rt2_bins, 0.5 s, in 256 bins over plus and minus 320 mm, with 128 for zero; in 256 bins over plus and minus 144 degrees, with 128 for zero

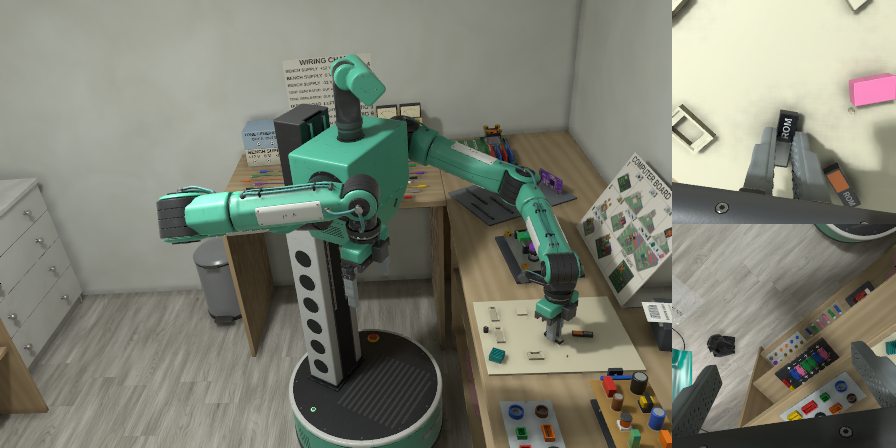R 383 -455 358, 0 0 -100, 0 100 0, 110. L 670 -65 29, 0 1 -100, 34 94 1, 14. Base. Camera 932 -1243 1085, -53 68 -51, 82 56 -11

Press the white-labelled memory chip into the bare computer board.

0 128 128 128 128 128 128 0 122 138 160 128 128 130 255 128 128 128
